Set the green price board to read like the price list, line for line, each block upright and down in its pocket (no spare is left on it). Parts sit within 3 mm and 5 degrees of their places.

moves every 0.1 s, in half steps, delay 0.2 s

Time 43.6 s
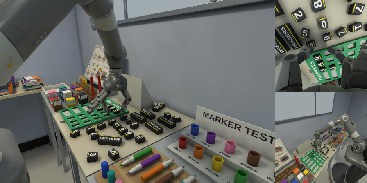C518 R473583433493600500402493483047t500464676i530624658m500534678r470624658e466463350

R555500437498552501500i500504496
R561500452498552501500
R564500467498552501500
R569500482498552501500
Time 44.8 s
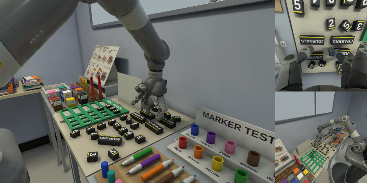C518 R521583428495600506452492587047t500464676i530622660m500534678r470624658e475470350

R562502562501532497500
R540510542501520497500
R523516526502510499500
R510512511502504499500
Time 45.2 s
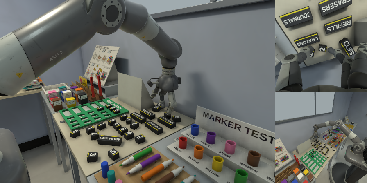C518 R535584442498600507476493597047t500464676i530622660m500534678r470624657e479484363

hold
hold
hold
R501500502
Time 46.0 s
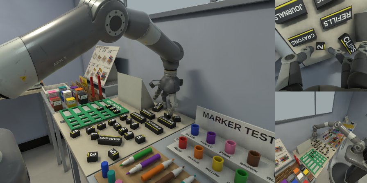C518 R536588443498600508478492597040t500466676i530621660m500530678r470624658e480488364

R500512500t500505500m500494500
R500506500t500505500m500494500
Rt500501500m500498499
Rt500503499i500503498m500494498r500499501
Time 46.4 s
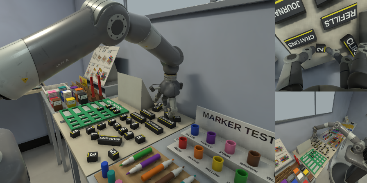C518 R536591443498600508478492597031t500471676i530621660m500525679r470624658e480489365

R500492500t500505498i500498501m500490496r500495504
R500478500i500493505r500491508
R493464495500498500500t500506498i500492506
R478456484500492500500i500492506m500491498r500492506
R459460469500480500500i500492505r500492506e487446462
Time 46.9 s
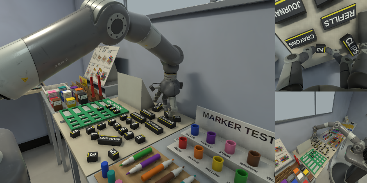C518 R536588443498600508478492597029t500471676i530617663m500524678r470618663e479486364

R438474455500470500500i500492505r500492505e483436450
R420490447500460500500i500492505r500493505e476432445
R403496444498452501500i500492505e470434446
R394498447498450501500i500492505r500496502
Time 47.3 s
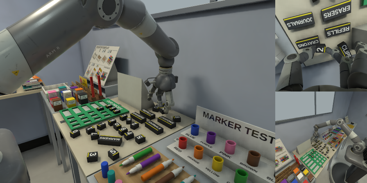C518 R525581436497600508461492592029t500471675i530608669m500524678r470609670e475472353

R393500454498448501500i500492504r500501499
R395500462499448503500r500502499
R396500473499448503500r500498501
R395500485498448501500i500497501r500497502
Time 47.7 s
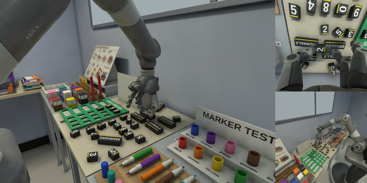C518 R502581425495600506428493569029t500471675i530598675m500524678r470606671e467460344

R395500494498448501500r500498501
R398500503499448503500r500498501
R397500511499448503500
R397500522498450501500
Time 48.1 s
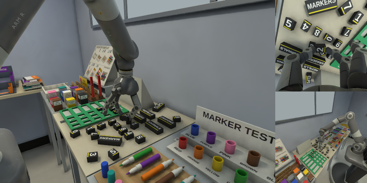C518 R478581422493600503407493535029t500471675i530594676m500524678r470604672e460455342

R397500531498448501500r500498501
R399500539501448502500
R399500548501448502500
R398498560500448500500
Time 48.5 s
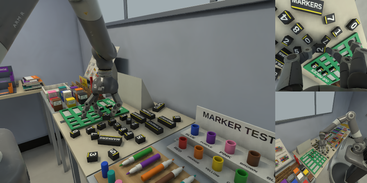C518 R455581427493600499400493496029t500471675i530594676m500524678r470602674e457455348

R398500569500450500500
R409506568501454502500
R427516558501462502500r500498501
R449522545500474500500
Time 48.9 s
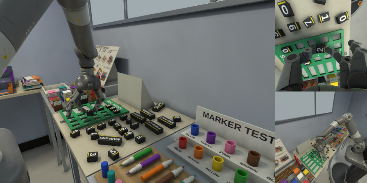C518 R433581440493600496410492457029t500471675i530594676m500524678r470601674e454461362

R470524529500484500500
R487518514
R496508505503498501500
hold
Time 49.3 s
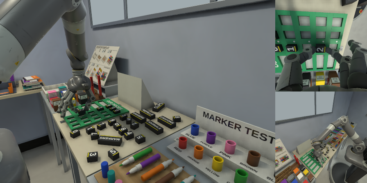C518 R423586449494600494419492442029t500471675i530594676m500524678r470600675e453467372

hold
hold
R499502498
hold
R499504498
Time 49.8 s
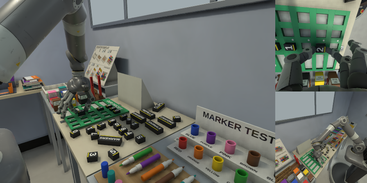C518 R423587449494600496419492441029t500471675i530594676m500524678r470600675e453467372

R500506500
R500508500
R500508500
hold
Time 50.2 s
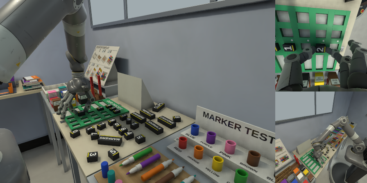C518 R422588449494600496419492441029t500471675i530594676m500524678r470600675e453467372

hold
hold
R500502500t500503500m500495499
Rt500501500m500499500
Rt500498500m500501500
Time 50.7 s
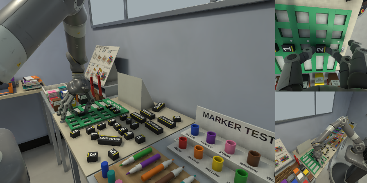C518 R422589449494600496419492441030t500471676i530594676m500524678r470600675e453468372

Rt500497500m500503500
R500496500t500496500m500503500
R501488497
R506474495500506500500t500500499i500514493m500503500r500511493
